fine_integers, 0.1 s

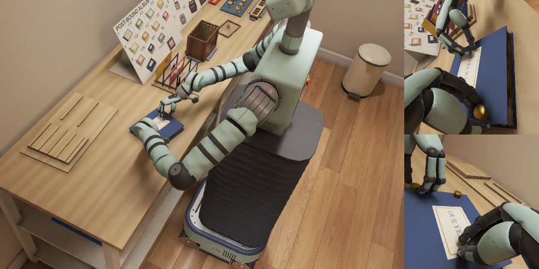R 401 60 38, -5 40 -91, 88 45 15, 2, tips 13 32 104, 20 46 106, 5 48 105. L 394 204 43, 0 0 -100, -38 92 0, 25, tips 13 -21 104, 20 -58 105, 5 -58 105. Base. Camera -69 1115 1322, 17 -62 -76, -91 -40 11
40082,5959,3772,-14508,-24501,-4726,228,1282,3220,10444,2021,4633,10566,540,4783,10501,39352,20387,4323,6162,-30783,17,2452,1267,-2129,10435,1982,-5831,10550,521,-5850,10503,0,0,0

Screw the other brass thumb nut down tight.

40116,6003,2747,-14507,-24432,-4559,940,1253,3161,10491,2028,4653,10572,559,5982,11098,39414,20463,3929,6159,-30766,3,2516,1267,-2029,10435,2007,-5862,10534,521,-5804,10528,-3,2,2
